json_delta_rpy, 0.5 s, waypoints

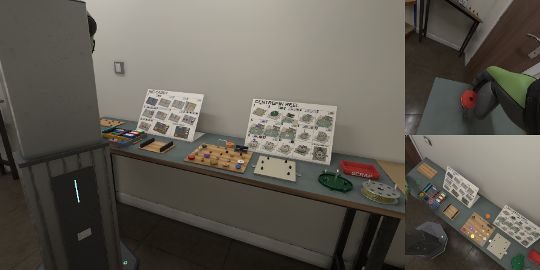R 651 -178 15, 0 1 -100, 100 -6 0, 44, tips 15 15 124, 24 73 126, 6 74 126, -10 40 66. Base. Camera -925 184 455, 64 -70 -32, -73 -68 3

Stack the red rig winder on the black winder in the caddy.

{"arm": {"position": {"x": -0.5, "y": -0.2, "z": 8.2}, "rotation": {"roll": -0.2, "pitch": 0.1, "yaw": -0.1}, "grip": 0.27, "thumb": {"thumb_x": 1.0, "thumb_y": 20.9, "thumb_z": -3.3}, "index": {"index_x": -1.5, "index_y": -8.8, "index_z": -1.5}, "middle": {"middle_x": -0.9, "middle_y": -10.2, "middle_z": -2.7}, "ring": {"ring_x": 0.0, "ring_y": 0.1, "ring_z": -5.3}}, "base": {"forward": -0.1, "left": 0.0, "turn_left": 0.0}}
